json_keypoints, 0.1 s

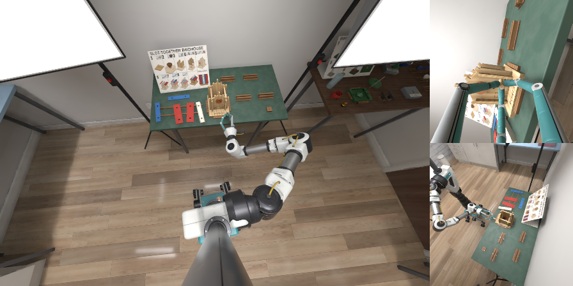R 640 -227 79, 97 -12 -21, -15 36 -92, 7, tips 0 -9 198, 11 6 199, -7 4 199. Base. Camera 98 -21 997, 35 -7 -93, -21 -98 0
{"arm": {"points": [524.0, -212.2, 104.5, 642.5, -231.9, 91.7, 638.3, -222.1, 66.7], "thumb": [0.0, -9.3, 198.5], "index": [10.7, 6.1, 198.8], "middle": [-7.0, 4.4, 198.9]}, "base": [0.0, 0.0, 0.000]}

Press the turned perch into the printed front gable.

{"arm": {"points": [539.9, -168.5, 83.9, 658.8, -187.1, 89.3, 659.0, -180.1, 70.5], "thumb": [0.0, -1.4, 195.6], "index": [-0.3, -0.4, 194.5], "middle": [3.1, -1.6, 194.8]}}
